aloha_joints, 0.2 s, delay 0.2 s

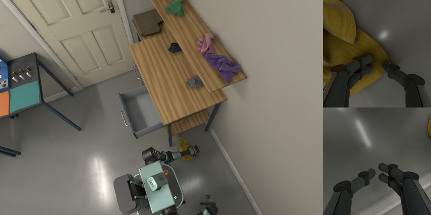R joints -1 18 121 33 -109 -55, 413 -240 257, 13 23 -97, 32 91 26, 5, tips 0 -12 145, 12 11 146, -12 10 146. L joints 20 -3 53 -3 -74 140, 503 210 19, 0 0 -100, 75 -67 0, 19, tips 0 18 146, 12 -18 146, -12 -18 146. Torso joints 112. Base. Camera 138 -121 2148, 10 43 -90, 93 -36 -6
[0.354, -0.052, 0.930, -0.050, -1.284, 2.446, 0.15, 0.000, 0.018, 0.146, 0.012, -0.018, 0.146, -0.012, -0.018, 0.146, -0.015, 0.312, 2.119, 0.570, -1.896, -0.957, 0.04, 0.000, -0.012, 0.145, 0.012, 0.011, 0.146, -0.012, 0.010, 0.146, 0.112, 0.000, 0.000, 0.000]

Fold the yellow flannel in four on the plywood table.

[0.341, -0.047, 0.943, -0.046, -1.285, 2.442, 0.04, 0.000, 0.010, 0.146, 0.012, -0.010, 0.147, -0.012, -0.011, 0.147, -0.014, 0.312, 2.119, 0.570, -1.897, -0.957, 0.04, 0.000, -0.012, 0.145, 0.012, 0.011, 0.146, -0.012, 0.009, 0.146, 0.112, 0.000, 0.000, 0.000]
